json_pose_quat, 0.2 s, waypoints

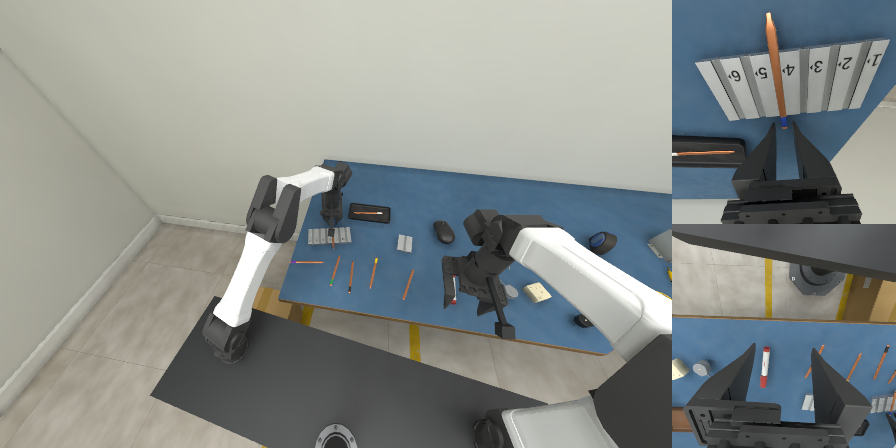R 288 -222 147, -4 -1 -100, -6 100 -1, 75. L 551 192 21, 26 10 -96, -34 94 1, 23. Camera 27 22 701, 60 18 -78, 28 -96 0
{"right": {"position": [0.288, -0.222, 0.147], "rotation": [0.020, 0.030, -0.999, 0.005], "gripper": 0.075}, "left": {"position": [0.551, 0.192, 0.021], "rotation": [0.136, -0.169, 0.976, 0.028], "gripper": 0.023}}

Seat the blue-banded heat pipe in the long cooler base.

{"right": {"rotation": [0.020, 0.030, -0.999, 0.006]}, "left": {"rotation": [0.137, -0.169, 0.976, 0.027]}}
